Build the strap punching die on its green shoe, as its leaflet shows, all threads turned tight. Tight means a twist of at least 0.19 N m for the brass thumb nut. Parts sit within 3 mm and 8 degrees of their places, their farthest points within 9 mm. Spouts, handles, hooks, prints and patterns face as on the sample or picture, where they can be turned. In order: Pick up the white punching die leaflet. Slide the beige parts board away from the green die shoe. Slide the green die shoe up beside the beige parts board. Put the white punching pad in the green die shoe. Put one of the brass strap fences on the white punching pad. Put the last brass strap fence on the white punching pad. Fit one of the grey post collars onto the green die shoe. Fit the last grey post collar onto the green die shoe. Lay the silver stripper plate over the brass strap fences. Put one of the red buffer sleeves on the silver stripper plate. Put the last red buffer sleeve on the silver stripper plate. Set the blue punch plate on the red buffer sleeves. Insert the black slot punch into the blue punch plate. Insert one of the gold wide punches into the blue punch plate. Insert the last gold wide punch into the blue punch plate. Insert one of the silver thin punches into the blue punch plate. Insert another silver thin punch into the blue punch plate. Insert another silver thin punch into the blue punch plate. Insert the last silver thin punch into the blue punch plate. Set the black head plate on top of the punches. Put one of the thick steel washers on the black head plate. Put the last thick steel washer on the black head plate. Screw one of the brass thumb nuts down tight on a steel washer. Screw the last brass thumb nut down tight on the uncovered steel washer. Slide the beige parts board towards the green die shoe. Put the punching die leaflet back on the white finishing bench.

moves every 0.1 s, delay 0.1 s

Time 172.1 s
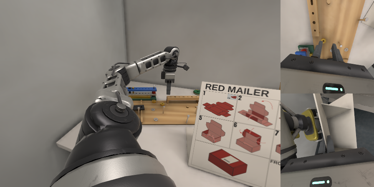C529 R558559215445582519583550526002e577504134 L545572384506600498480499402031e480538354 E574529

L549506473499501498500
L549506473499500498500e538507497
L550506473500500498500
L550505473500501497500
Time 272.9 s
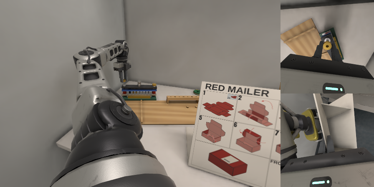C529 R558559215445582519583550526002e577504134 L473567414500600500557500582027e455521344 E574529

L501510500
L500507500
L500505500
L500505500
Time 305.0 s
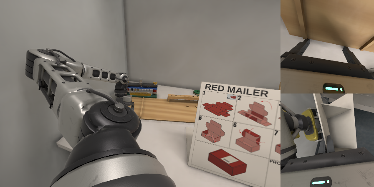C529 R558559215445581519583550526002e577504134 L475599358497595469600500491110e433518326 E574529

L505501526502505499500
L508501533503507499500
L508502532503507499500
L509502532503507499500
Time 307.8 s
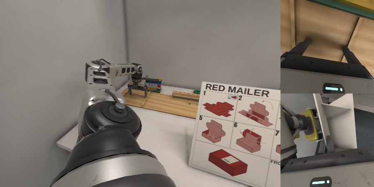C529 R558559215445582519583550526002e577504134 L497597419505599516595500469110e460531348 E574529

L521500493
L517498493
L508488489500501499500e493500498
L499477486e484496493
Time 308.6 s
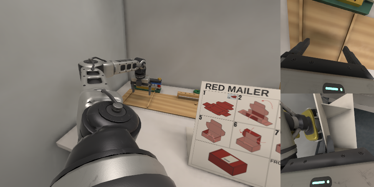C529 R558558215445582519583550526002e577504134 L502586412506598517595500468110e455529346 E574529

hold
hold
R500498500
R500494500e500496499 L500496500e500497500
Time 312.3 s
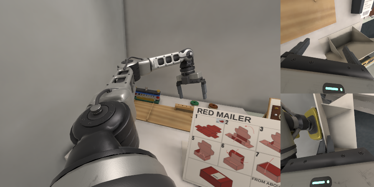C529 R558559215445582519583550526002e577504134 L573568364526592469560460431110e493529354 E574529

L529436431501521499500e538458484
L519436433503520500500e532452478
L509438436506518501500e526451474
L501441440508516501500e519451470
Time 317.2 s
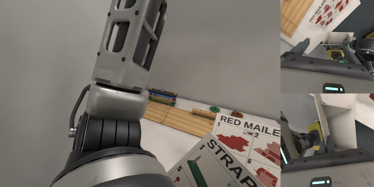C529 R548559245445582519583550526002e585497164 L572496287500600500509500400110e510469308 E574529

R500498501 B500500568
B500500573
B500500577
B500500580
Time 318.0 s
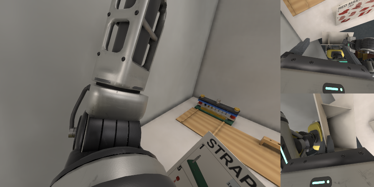C529 R549559245445582519583550526002e587497168 L572496287500600500509500400110e507469309 E574529

B500500584
B500500582
B500500580
B500500577
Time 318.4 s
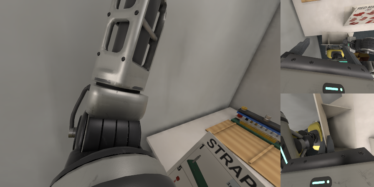C529 R549559245445582519583550526002e586497165 L572496287500600500509500400110e509469308 E574529

B500500574
B500500570
R500499499 B500500565
B500500559
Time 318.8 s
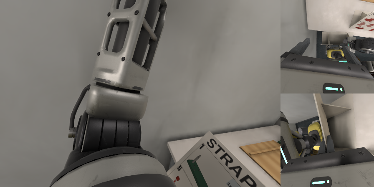C529 R549559245445582519583550526002e586497165 L572496287500600500509500400110e509469308 E574529

B500500553
B500500547
L501500499 B500500540
B500500533
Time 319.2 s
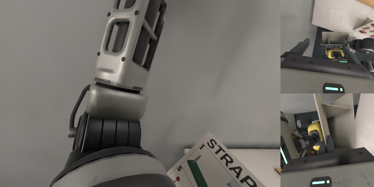C529 R549559245445582519583550526002e586497165 L572496287500600500509500400110e509469308 E574529

B500500525
B500500517
R500499499 B500500510
L500500499
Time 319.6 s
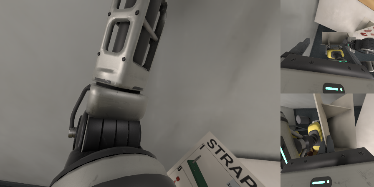C529 R549559245445582519583550526002e586497164 L572496287500600500509500400110e510469308 E574529

hold
hold
hold
hold
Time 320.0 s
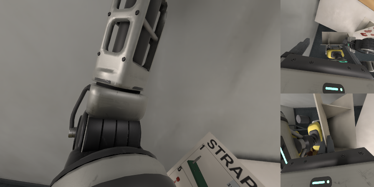C529 R549559245445582519583550526002e586497164 L572496286500600500509500400110e510469308 E574529

R513502507499506501500
R527505514498512501500
R537507519498516501500
R541507519498518501500
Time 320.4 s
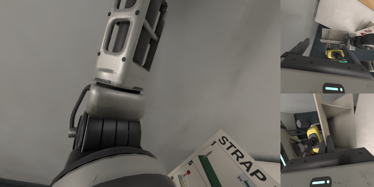C529 R556560249447582523585550515002e586498165 L572496286500600500509500400110e510469308 E574529

R544506516498517501500e503504505
R546506511499515501500e503505504
R548505506499512501500
R551505501500509501500
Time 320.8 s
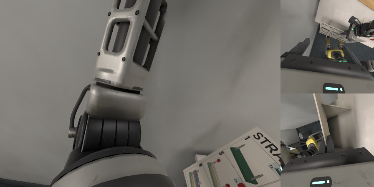C529 R575564255454582534586551493002e588500168 L572496286500600500509500400110e510469308 E574529

R552504497500508501500
R553504494500508500500
R552503493500508500500
R551503493500507500500e505511507
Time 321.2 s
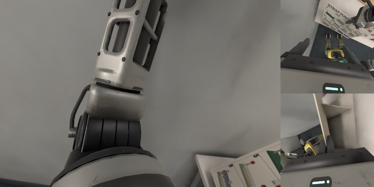C529 R598566254458582538584551483002e591506169 L572496286500600500509500400110e510469308 E574529

R547504494501506501500e505512510
R541505495501505500500
R533507496500504500500
R526506497
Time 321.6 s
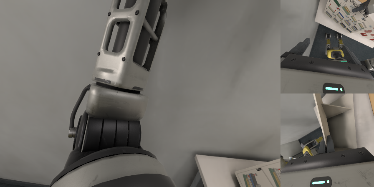C529 R617568252461582542583551476002e593512173 L572496286500600500509500400110e510469308 E574529

R514503499
hold
hold
hold
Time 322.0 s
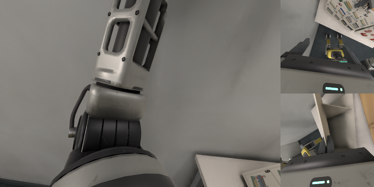C529 R622570251462582542583551476002e594515176 L572496286500600500509500400110e510469308 E574529

R500502499
R500505500
R499507500
R499505500
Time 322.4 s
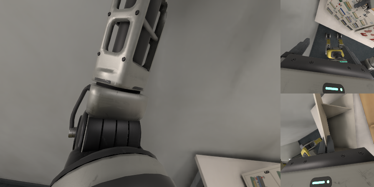C529 R622572252462582542583551476002e594516176 L572496286500600500509500400110e510469308 E574529

R499503499
hold
hold
hold
R500501500500500500527
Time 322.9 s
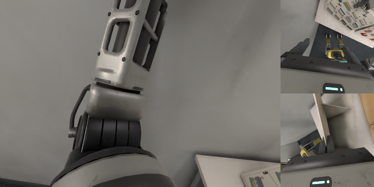C529 R622573251462582542583550476002e594516176 L572496286500600500509500400110e510469308 E574529

hold
hold
hold
hold
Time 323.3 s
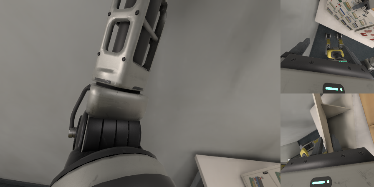C529 R622573252462582542583550476029e594516176 L572496286500600500509500400110e510469308 E574529

hold
R503492495
R508483490
R512475487
R512472486
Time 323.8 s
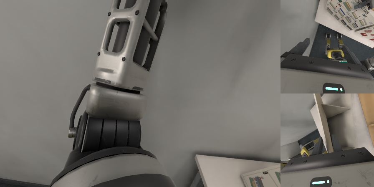C529 R624570250462582542583550476029e594515175 L572496286500600500509500400110e510469308 E574529

R512471485
R512473486
R510478489
R507485492
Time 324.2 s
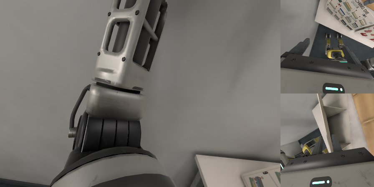C529 R629558243462582543583550476029e593512175 L572496286500600500509500400110e510469308 E574529

R503492496
R501498499
hold
hold
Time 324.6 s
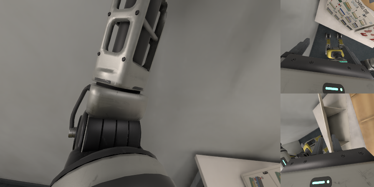C529 R631554241462582542583550476029e593512176 L572496286500600500509500400110e510469308 E574529

hold
hold
hold
hold
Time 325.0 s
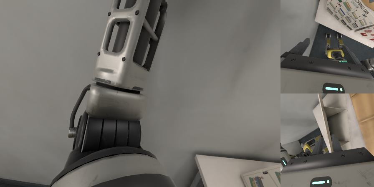C529 R631554241462582542583550476029e593512176 L572496286500600500509500400110e510469308 E574529

hold
hold
hold
hold
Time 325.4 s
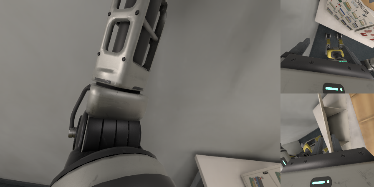C529 R631554241462582542583550476029e593512176 L572496286500600500509500400110e510469308 E574529

done
